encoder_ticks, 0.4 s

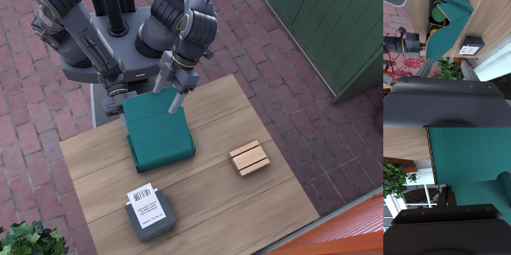R joints -49 48 -12 132 35 -74 -13, 479 4 112, 98 13 -14, -13 99 1, 2. L joints -47 8 -37 93 9 61 -65, 468 124 274, 32 -43 -84, 91 39 14, 72. Torso joints 416. Base. Camera 901 82 1073, -39 11 -92, 19 98 4
1493,2591,1917,3549,2447,1206,1900,2,1512,2139,1624,3105,2151,2747,1312,72,416,0,0,2048

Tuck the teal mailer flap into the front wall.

1492,2593,1917,3548,2448,1202,1901,0,1579,2196,1652,3087,2227,2788,1097,72,416,0,0,2048
